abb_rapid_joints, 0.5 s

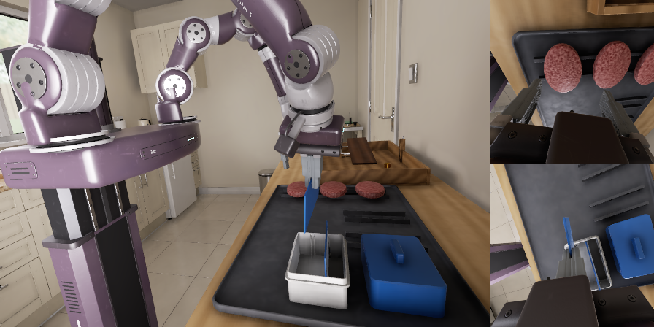R joints -4 23 40 81 38 42 -106, 462 -71 180, -2 41 -91, 98 -17 -10, 2. L joints 30 30 35 93 35 26 14, 412 327 115, 13 -21 -97, 96 -22 17, 94. Torso joints 833. Base. Camera 477 -554 330, -28 94 -22, 96 26 -10
T_ROB_R: MoveAbsJ [-3.6,22.8,40.4,80.9,38.0,42.3,-105.6], vmax, fine, tool0;
T_ROB_R: g_MoveTo 2.0;
T_ROB_L: MoveAbsJ [30.0,29.9,35.1,92.9,34.6,26.0,14.2], vmax, fine, tool0;
T_ROB_L: g_MoveTo 94.0;
Set_torso [833.1];
Set_base [0.0,0.0,0.0];

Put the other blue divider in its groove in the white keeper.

T_ROB_R: MoveAbsJ [0.2,22.7,42.3,84.1,32.8,34.8,-115.3], vmax, fine, tool0;
T_ROB_R: g_MoveTo 0.0;
T_ROB_L: MoveAbsJ [30.2,41.9,27.2,89.8,21.6,28.8,38.3], vmax, fine, tool0;
Set_base [-0.2,-0.2,0.0];
